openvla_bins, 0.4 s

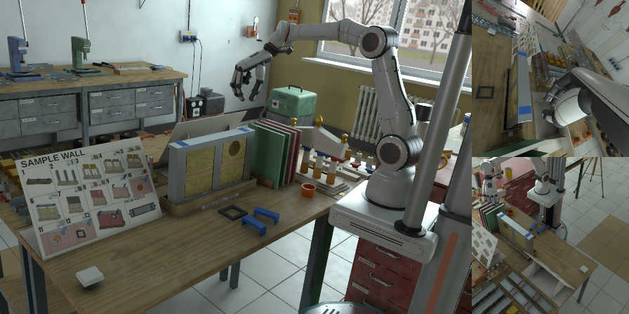R 45 -247 1637, -10 92 37, -97 -2 -23, 18, tips 21 47 177, 33 86 178, 9 86 178, -14 57 94, -30 56 84. Base. Camera 759, 9 -93 -36

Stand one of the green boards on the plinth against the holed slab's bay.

168 140 152 134 74 106 33 128 128 128 128 128 128 128 128 128 128 128 128 128 128 128 128 128 128
